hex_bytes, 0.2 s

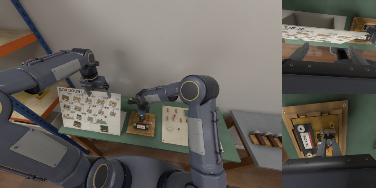R 12 674 390, 0 100 0, 15 0 99, 15. L -233 438 390, 0 100 0, 99 0 -14, 110. Base. Camera 1590, 0 74 67, 100 0 0

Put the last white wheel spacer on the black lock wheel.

800800800800800800BA0800800800800800800000800800800
